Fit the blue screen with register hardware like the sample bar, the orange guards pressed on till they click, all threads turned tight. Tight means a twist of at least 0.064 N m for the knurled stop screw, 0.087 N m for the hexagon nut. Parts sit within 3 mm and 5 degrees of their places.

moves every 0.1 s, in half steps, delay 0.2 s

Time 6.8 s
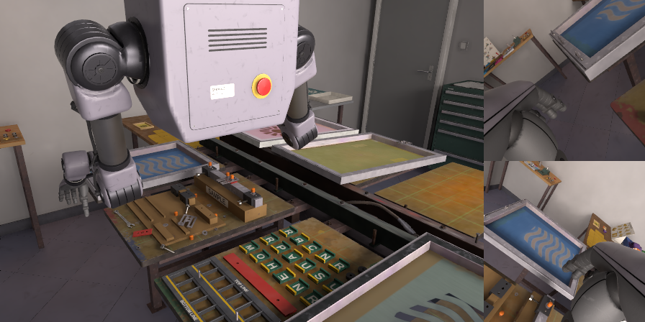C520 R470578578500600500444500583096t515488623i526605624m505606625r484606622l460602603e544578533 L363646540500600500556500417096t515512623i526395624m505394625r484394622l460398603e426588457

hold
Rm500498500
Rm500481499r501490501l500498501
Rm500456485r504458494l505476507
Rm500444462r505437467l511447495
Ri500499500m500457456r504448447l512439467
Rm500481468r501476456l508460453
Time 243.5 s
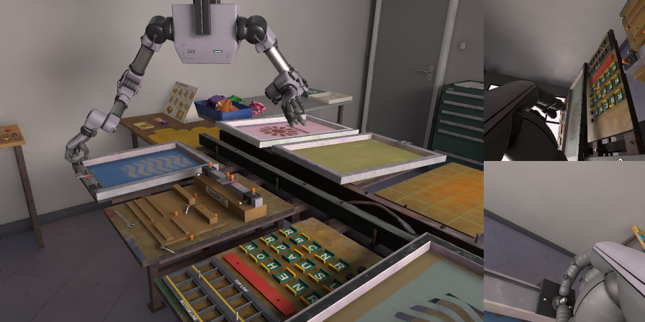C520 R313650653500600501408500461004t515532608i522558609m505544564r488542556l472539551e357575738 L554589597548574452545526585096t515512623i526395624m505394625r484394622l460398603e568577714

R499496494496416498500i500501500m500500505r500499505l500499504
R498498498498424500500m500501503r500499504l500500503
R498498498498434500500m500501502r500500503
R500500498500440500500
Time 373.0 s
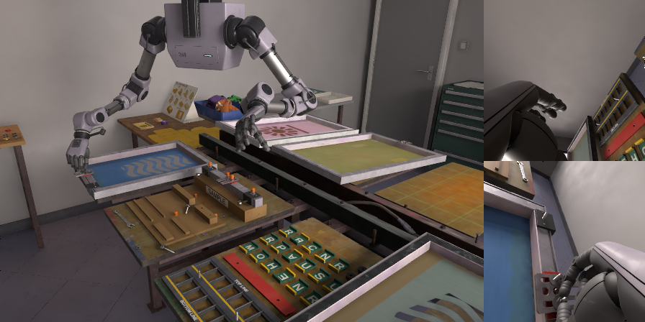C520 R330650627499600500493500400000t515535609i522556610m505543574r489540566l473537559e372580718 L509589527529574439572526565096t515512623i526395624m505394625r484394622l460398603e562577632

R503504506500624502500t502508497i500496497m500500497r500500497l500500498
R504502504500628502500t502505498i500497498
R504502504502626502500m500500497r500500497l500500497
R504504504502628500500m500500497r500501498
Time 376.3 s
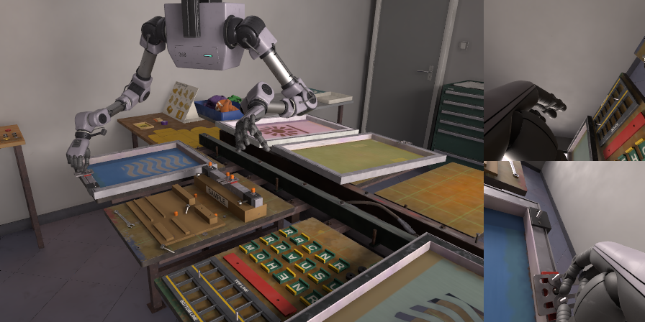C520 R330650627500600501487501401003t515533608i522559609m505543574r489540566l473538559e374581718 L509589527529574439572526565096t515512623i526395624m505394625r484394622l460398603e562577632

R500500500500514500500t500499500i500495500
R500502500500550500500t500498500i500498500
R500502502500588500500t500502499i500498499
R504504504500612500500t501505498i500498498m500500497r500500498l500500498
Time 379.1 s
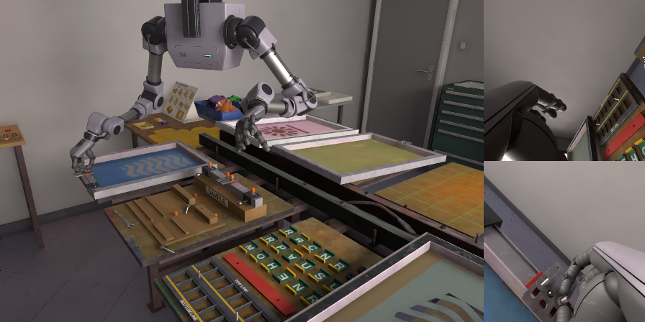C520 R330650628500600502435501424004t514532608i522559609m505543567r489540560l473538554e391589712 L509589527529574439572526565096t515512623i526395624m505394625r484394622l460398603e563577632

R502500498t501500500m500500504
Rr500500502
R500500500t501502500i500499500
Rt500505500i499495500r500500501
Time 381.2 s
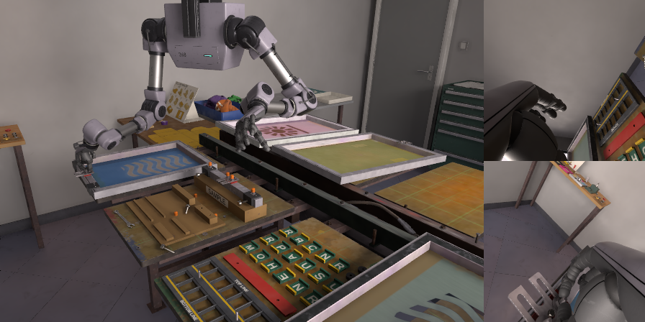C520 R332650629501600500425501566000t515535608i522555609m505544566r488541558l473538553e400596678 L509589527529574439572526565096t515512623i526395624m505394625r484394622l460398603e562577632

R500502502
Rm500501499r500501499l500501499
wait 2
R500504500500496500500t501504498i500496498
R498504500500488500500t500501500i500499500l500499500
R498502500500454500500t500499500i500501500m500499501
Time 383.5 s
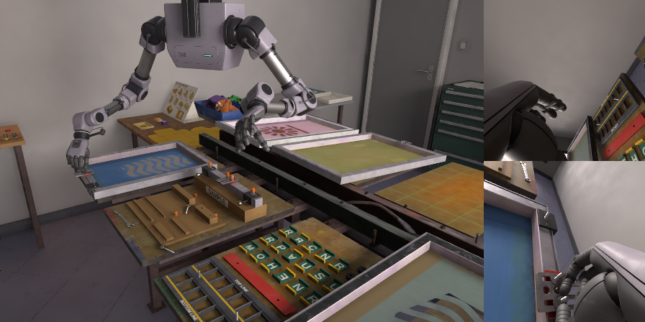C520 R331650627499600501498501400003t516533608i522559609m505544573r489540565l473538559e371580717 L509589527529574439572526565096t515512623i526395624m505394625r484394622l460398603e562577632

R500500498500502500500t500505500i500496500
hold
R502500500500504500500i500496500
R500500500500514500500t500498500i499496500
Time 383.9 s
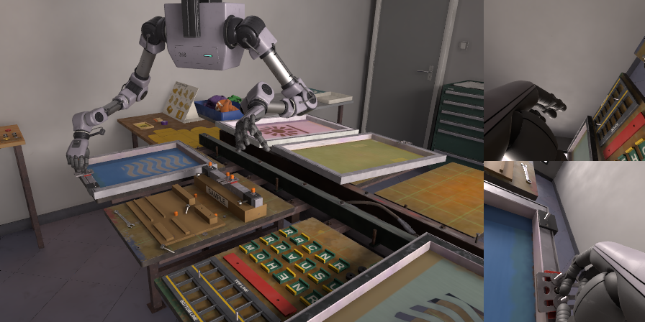C520 R330650627500600500498500400002t516534608i522558609m505544574r489540566l473538559e371580717 L509589527529574439572526565096t515512623i526395624m505394625r484394622l460398603e562577632

R500502500500550500500t500500499i500499499
R500502504502588500500t501504498i500497498m500500498r500500498l500500498
R503502506502612500500m500500497r500500497
R501502506500624502500t501505498i500496498m500500497l500500497
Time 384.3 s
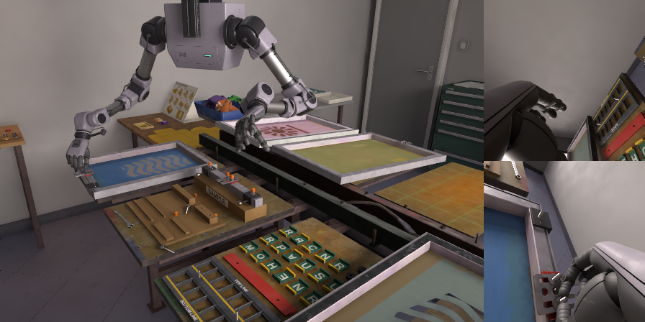C520 R330650627500600501482501402000t515534608i522555610m505544574r489540566l473538559e375582718 L509589527529574439572526565096t515512623i526395624m505394625r484394622l460398603e562577632

R504502504500628502500t501505498i499494497m500500497r500500497
R504502504502628502500t501506498m500500497r500500497l500500498
R504502504502626500500i499493496m500500497l500500498
R504502504502626500500t501507497m500500497r500501497l500500498
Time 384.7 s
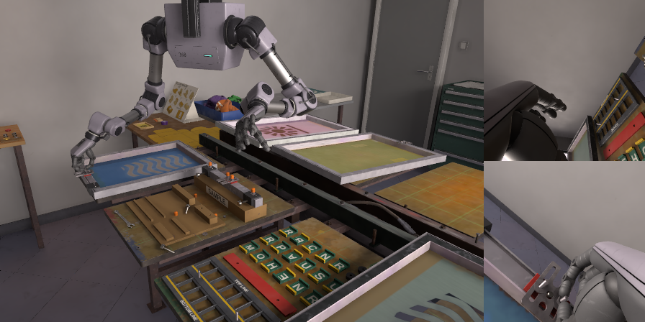C520 R331650628501600500415501447000t515536608i522556609m505544571r489540563l473538557e395591709 L509589527529574439572526565096t515512623i526395624m505394625r484394622l460398603e562577632

R504502504502628500500t502508496i500492495m500500497l500500498
R506502503504624500500
R504502502504586500500t502509496m500500497r500501498l500501498
hold
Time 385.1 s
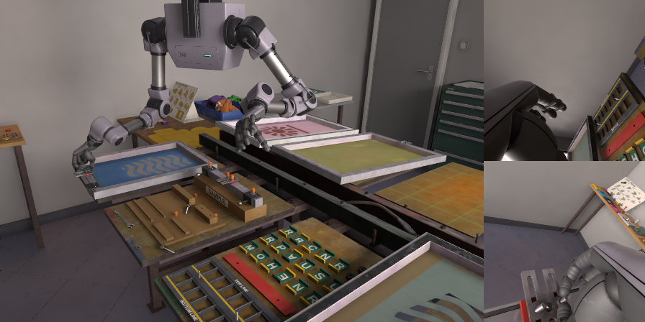C520 R331650629501600499406502533000t515536608i522556609m505544567r488541559l473538554e402596688 L509589527529574439572526565096t515512623i526395624m505394625r484394622l460398603e562577633

R502502502502508500500
Ri499492496m500501499r500501499l500501499
hold
Rt501507497i499493497m500501499r500501499l500501499
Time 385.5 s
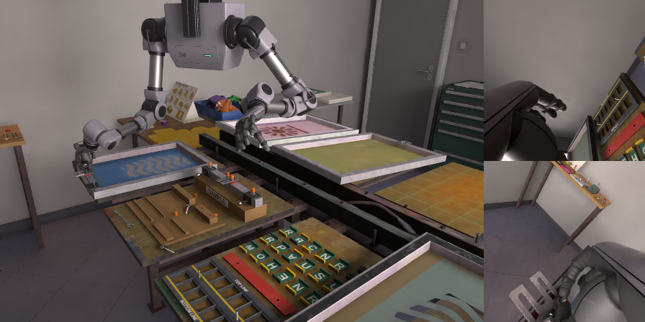C520 R332650629501600500425501566000t515536608i522556609m505544564r488542557l473539552e400596678 L509589527529574439572526565096t515512623i526395624m505394625r484394622l460398603e562577632

R500502502500498500500t501503499i500497499
R498502500500492500500t500499500i500501500m500499501r500499501l500499501
R498502500500462500500m500499501r500499501
R496502500500424498500t500499500i500502500
R496502502500402500500t500499500i500502500
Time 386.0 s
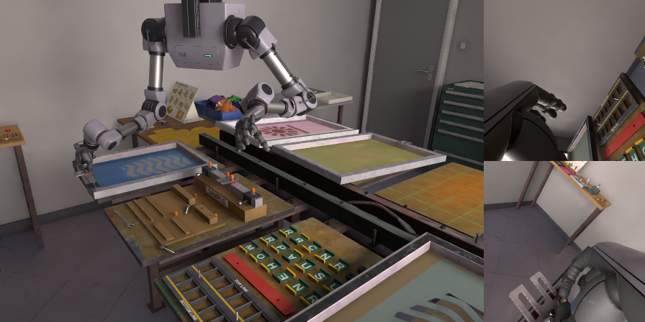C520 R332650629500600500423500564000t515535608i522556610m505545563r488543556l472540551e400596678 L509589527529574439572526565096t515512623i526395624m505394625r484394622l460398603e562577632

R496500500500396500500t500498500i500502500
R498500500498394500500t500498500
R496498500498394500500t500498500
R496498500498392500500
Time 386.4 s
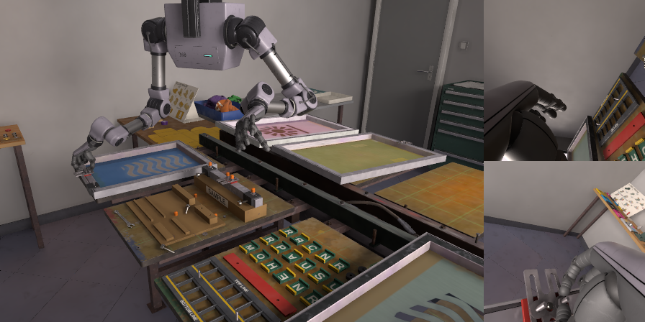C520 R331650629501600501400501508002t515534608i522558609m505544564r488542557l473539553e402595693 L509589527529574439572526565096t515512623i526395624m505394625r484394622l460398603e563577632

R498498496498392500500
R498498496498392500500t500501500i500501500m500499504r500499504l500499503
R498498496498392500500m500499506r500499505l500499504
R498498496498394500500m500500506r500499505
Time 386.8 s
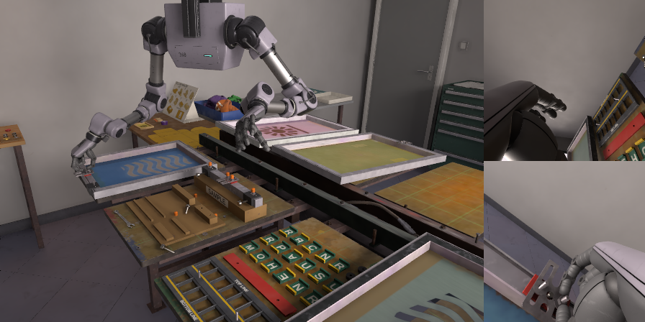C520 R330651629501600502421502439004t515532608i522559610m505544564r488542557l473539553e394590711 L509589527529574439572526565096t515512623i526395624m505394625r484394622l460398603e563577632

R500498496496396498500l500500502
R500496496496426498500
R502498498498468498500
Rm500500502r500500502l500500501
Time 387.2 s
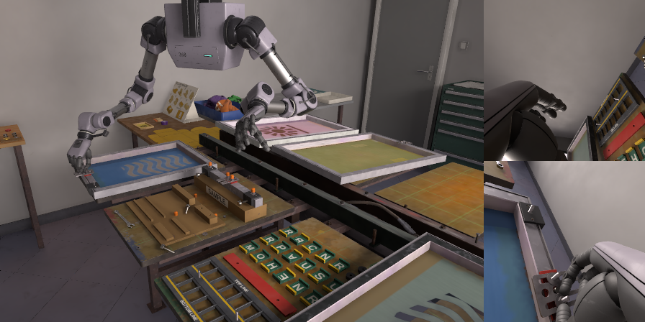C520 R330651628499600502484501401003t515533608i522560609m505543570r489541562l473538556e375582718 L509589527529574439572526565096t515512623i526395624m505394625r484394622l460398603e563577632

Rm500500503l500500502
R498498500r500500502
Rr500500502
Rm500500501l500500501
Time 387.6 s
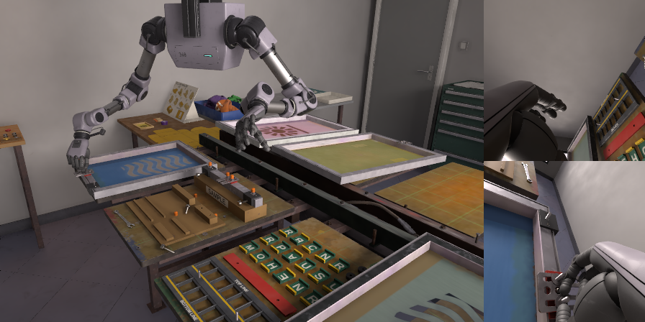C520 R331650628500600501498501400003t515533608i522560609m505543572r489540564l473538558e371580717 L509589527529574439572526565096t515512623i526395624m505394625r484394622l460398603e562577632

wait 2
Rt500502500i500497500
R500498500500502500500t500505500i499495500
R500498500500506500500
R500500500500514500500t500499500i499495500
R500502500500550500500t500499500i500499500
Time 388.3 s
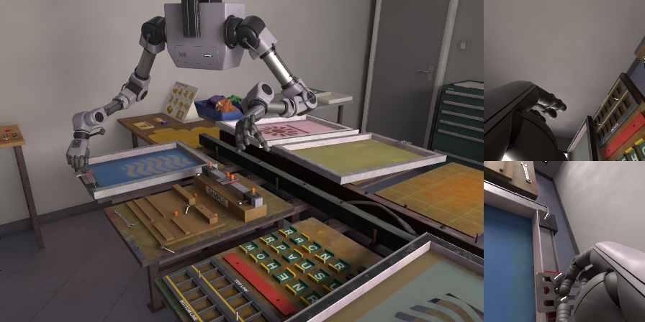C520 R330650628500600501497501400001t515535608i522557610m505543574r489541566l473538559e371580717 L509589527529574439572526565096t515512623i526395624m505394625r484394622l460398603e562577632

R500502502500588500500t501503498i500497498m500500499r500500499l500500499
R503504506500614500500t501505498m500500497r500500497l500500498
R501502506500622502500t501506498i500496498
R502502504502626502500i500495498m500500497r500500497l500500497
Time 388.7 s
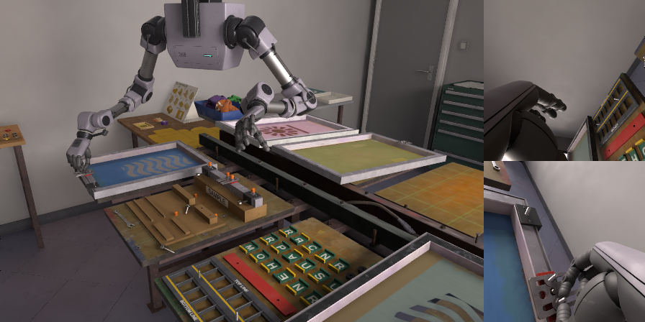C520 R330650628500600501465501406000t515534609i522555610m505543574r489541566l473538559e379584718 L509589527529574439572526565096t515512623i526395624m505394625r484394622l460398603e562577632

R504502504502628502500t502506497i500494497m500500497r500500497
R504504502502630500500t502507497m500500497l500500498
R506504503502626500500t503508497i500494497m500500497r500500497l500500498
R506502501502628500500
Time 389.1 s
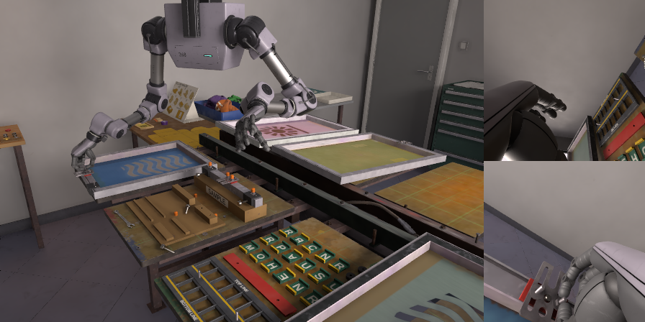C520 R330650629501600500406501467000t514536608i522554609m505544570r489541562l473538556e398593705 L509589527529574439572526565096t515512623i526395624m505394625r484394622l460398603e562577632

R506502499502624500500t503509496i500493496m500500497r500501497l500501498
R504502498502588500500
R502502498504538500500
Rm500501498r500501498l500501498
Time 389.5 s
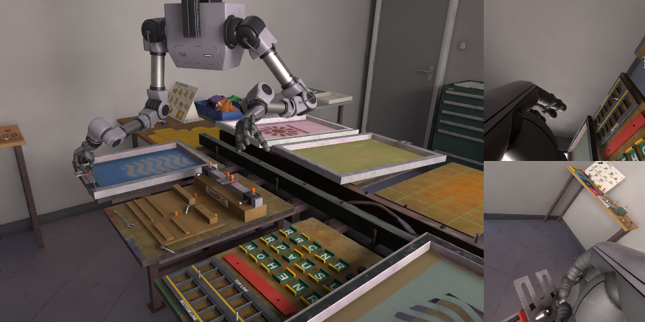C520 R331650629501600499415501552000t514536608i522555609m505544567r488541559l473538554e401596683 L509589527529574439572526565096t515512623i526395624m505394625r484394622l460398603e562577633

hold
R500502500500500500500t502507497i499493497
R498502500500498500500t501503499i500497499r500500501l500500501
R498504498500492500500t500499500i500501500m500499501r500499501
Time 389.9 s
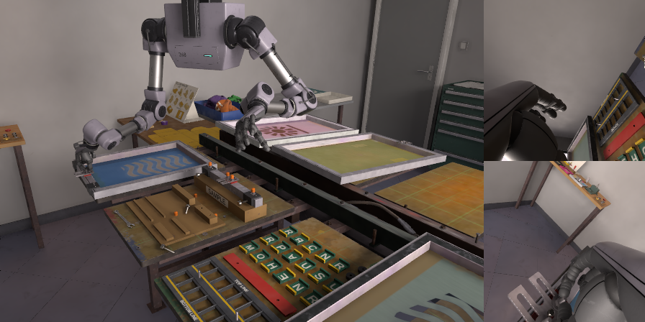C520 R332650629501600500425500566000t515536608i522555609m505545564r488542556l472539552e400596678 L509589527529574439572526565096t515512623i526395624m505394625r484394622l460398603e562577632

R496504496500456498500l500499501
R496504498500412498500t500499500i500502500
R498502502500384500500t500499500
R498500502498376502500t500497500i500503500
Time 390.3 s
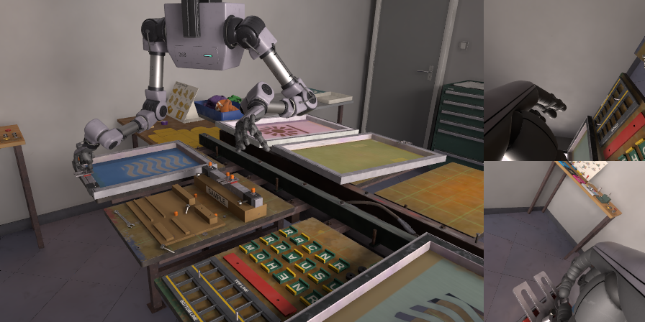C520 R331650628501600500413501549000t514535608i522556609m505544565r488541557l473539553e400596680 L509589527529574439572526565096t515512623i526395624m505394625r484394622l460398603e562577632

R496500498498376500500i500503500
R496498498498376500500t500498500
R498498498498376500500t501500500i500502500m500500504r500499504l500500503
R498498498498374500500t501501500m500500506r500499505l500499504
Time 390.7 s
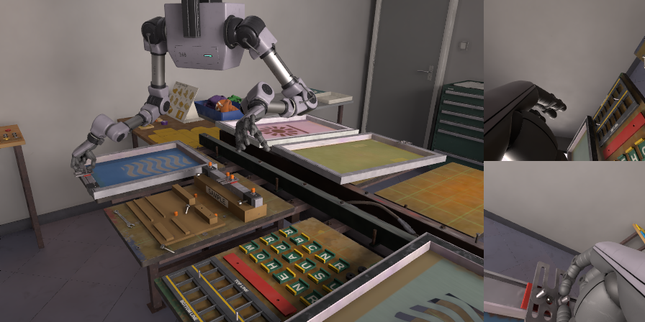C520 R331651628501600502406502467004t514532608i522558609m505544565r488541557l473539553e400594701 L509589527529574439572526565096t515512623i526395624m505394625r484394622l460398603e563577632

R498498496498376500500m500500506r500499506l500499505
R498496496496382500500m500500505r500500504
R500496496496414500500r500500503l500500502
R500496498496456498500m500500502r500500502l500500501
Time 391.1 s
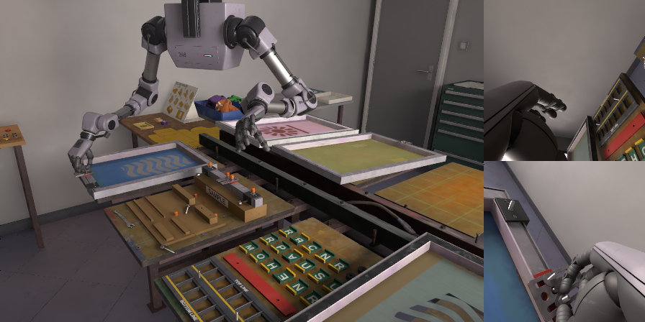C520 R330651628499600502464502407004t515533608i522560609m505543571r489540563l473538557e383586716 L509589527529574439572526565096t515512623i526395624m505394625r484394622l460398603e563577632

R504500498498488498500l500500501
Rm500500501r500500501l500500501
Rm500500501r500500501
Rt500504500i499497500
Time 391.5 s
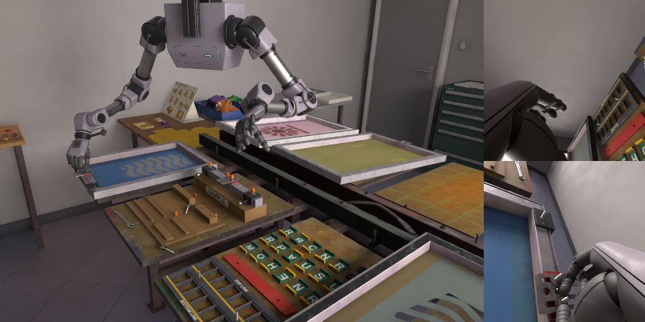C520 R331650627499600500492500400004t515533608i522560609m505543573r489540565l473538559e373581718 L509589527529574439572526565096t515512623i526395624m505394625r484394622l460398603e563577632

R500500500500498500500t500505500i499496500
Ri499495500
Rt500499500i499495500
Rt500500499i500499500
Rt501504498i500497498m500500499r500500499l500500499
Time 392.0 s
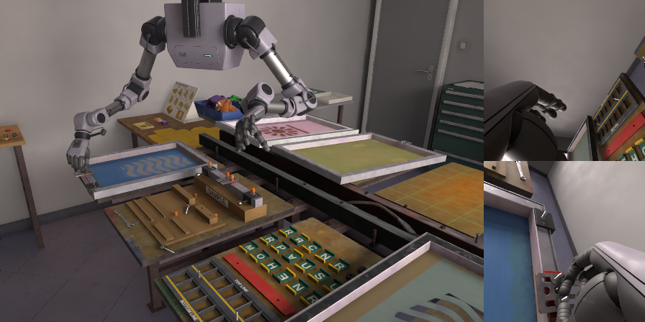C520 R330650628499600500493500400000t515536609i522557609m505543574r489540566l473538559e372580718 L509589527529574439572526565096t515512623i526395624m505394625r484394622l460398603e562577632

Rt501506498i500497498m500500498r500500498
Rm500500497l500500498
Rr500500498
Rm500500498r500500498l500501498
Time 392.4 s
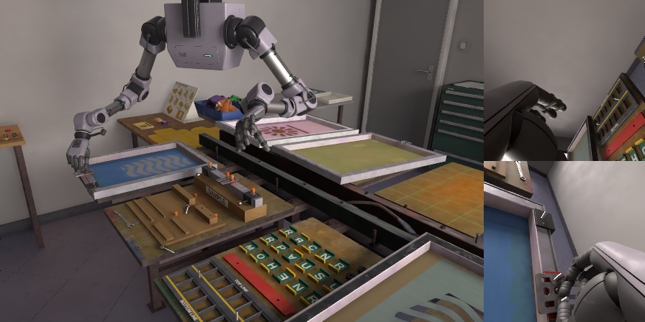C520 R330650627499600500493500400000t515536608i522555609m505543573r489540565l473538558e372581718 L509589527529574439572526565096t515512623i526395624m505394625r484394622l460398603e562577632

R500500498500508500500
R500500500500520500500
R500500500500530500500
R500502500500532500500i500496498
